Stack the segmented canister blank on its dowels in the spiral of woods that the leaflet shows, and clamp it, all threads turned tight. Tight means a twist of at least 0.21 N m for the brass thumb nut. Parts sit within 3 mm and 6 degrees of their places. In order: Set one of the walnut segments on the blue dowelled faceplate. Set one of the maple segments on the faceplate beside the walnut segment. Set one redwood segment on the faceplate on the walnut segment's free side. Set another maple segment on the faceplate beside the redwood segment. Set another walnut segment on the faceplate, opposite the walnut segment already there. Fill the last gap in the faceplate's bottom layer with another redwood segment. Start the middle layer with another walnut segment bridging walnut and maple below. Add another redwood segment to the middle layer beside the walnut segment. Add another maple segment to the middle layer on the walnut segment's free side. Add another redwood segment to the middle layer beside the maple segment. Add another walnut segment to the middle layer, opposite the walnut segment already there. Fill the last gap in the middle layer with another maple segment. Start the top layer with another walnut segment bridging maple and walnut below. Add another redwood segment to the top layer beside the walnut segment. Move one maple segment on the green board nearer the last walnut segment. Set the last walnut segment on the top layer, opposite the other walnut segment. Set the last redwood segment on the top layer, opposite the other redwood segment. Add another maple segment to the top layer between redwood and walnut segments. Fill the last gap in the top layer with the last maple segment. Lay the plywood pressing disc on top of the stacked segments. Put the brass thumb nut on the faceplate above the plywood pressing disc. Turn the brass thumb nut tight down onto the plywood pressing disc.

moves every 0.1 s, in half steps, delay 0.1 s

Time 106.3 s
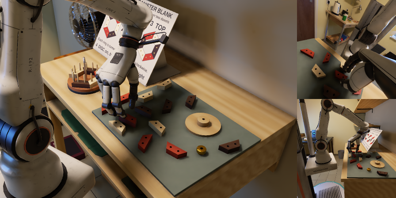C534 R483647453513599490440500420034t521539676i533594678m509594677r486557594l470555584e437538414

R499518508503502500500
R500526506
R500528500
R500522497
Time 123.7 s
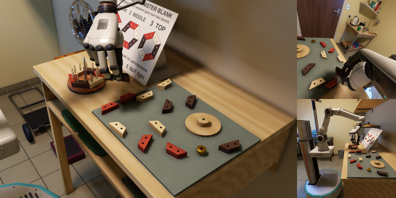C534 R470627480517599496483499401021t522545676i534588678m509588677r486559580l469559573e376539459

R432478538501464502500
R432488538500464503500
R434494536500464503500
R432498535500464500500
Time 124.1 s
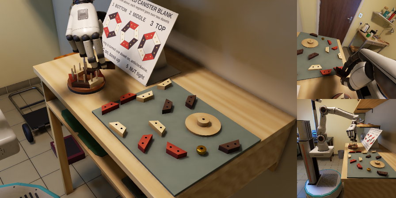C534 R455623489517599500511499401021t522545676i534588678m509588677r486560580l469559572e362536451

R434504536500464500500
R444524530501470502500
R459546523501476502500
R476554513
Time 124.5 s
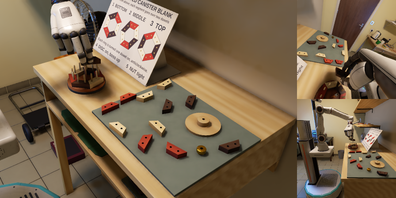C534 R443625496517598504533498406021t522545676i534588678m509588677r486560580l469559572e356535446

R491544502t502511497i499495499m499495499r499501499
R499526498503500503500
hold
Rt501511497i499494498
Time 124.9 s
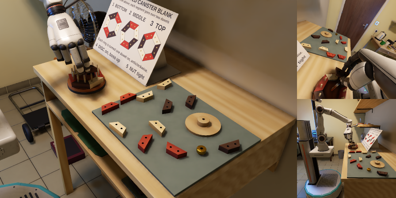C534 R440635498516599505538498408021t522545676i534588678m508588678r485561579l469559572e356535446

R500498497500500500500t500510497m500496498
Rt500509497i499495498
R499502498499500496500
R499506498498500491500t501511497
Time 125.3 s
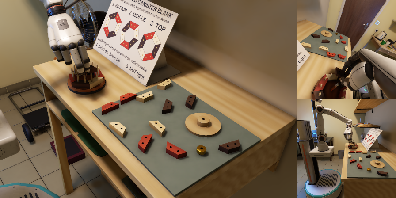C534 R440635498516599505539499408022t522545676i533588678m508587678r485561579l469559572e356535446

R499508498498500491500t501513496i499494498m500495498
R499508498498500491500t501514496
R499510498m500494498
R499512498t501513497i500493498
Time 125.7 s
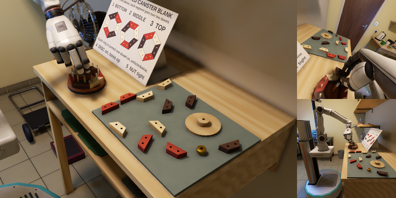C534 R440637498523597504538494408021t522545676i533588678m509588678r485561579l469559572e356535447

R500510497
R500508497
R500510497
R499510496
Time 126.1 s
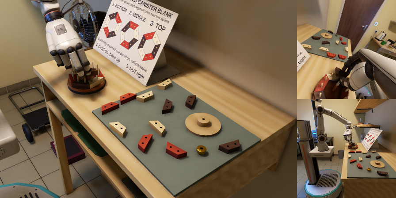C534 R440639498523597504538494408021t522545676i534588678m509587678r485561579l469559572e356535447

R499510496
R500510497
R500512497
R500510497
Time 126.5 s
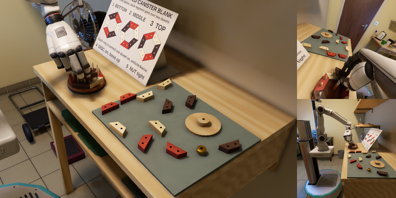C534 R440641498523597504538495408021t522545676i534587678m509587678r485561579l469559572e357535448

R500510497
R500510497
R500510497
R500510497
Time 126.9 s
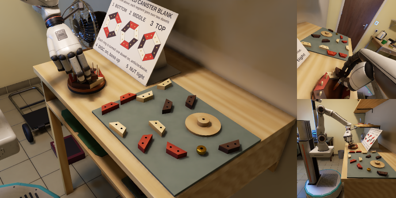C534 R440643498523597504538495408021t522545676i534587678m509587678r485561579l469559572e357535449

R500510497
R500510497
hold
R500502497
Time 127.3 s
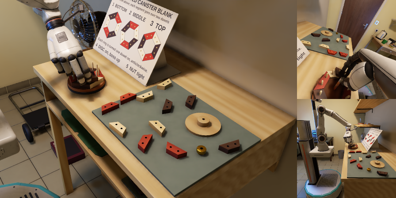C534 R440646498523597504538495408021t522545676i534587678m509587678r485561579l469559572e358535450

hold
hold
Rt501507498i499497499m500497499
R500498497t499500500i500499500m500499500l500500501
R500496497t500499500i500501500m500501500l500500501
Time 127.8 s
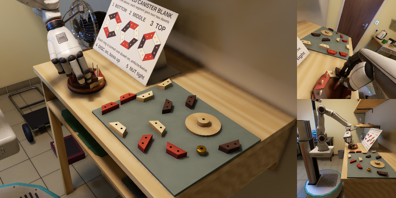C534 R440646498522597504538495408022t522544676i534588678m509587678r485561579l469559572e358535450

R499492498t500499500i500502500m500502500l501500500
R499470498t500499500i500503500m500503500l501500500
R502442499t500498500i500503500m500503500
R503418497t500497500i500504500m500505500r500499502l500499502
